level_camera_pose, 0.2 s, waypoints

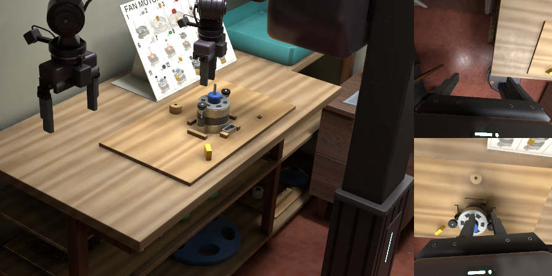R 48 817 1737, 0 100 0, 43 0 90, 36. L -231 659 1201, 0 100 0, 57 0 82, 110. Base. Camera 953, 3 50 86, 100 -6 0
R512704684500600500543500590036 L442665550500600500557500582110 B500500500

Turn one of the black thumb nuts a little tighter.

R506704684500600500500500600036
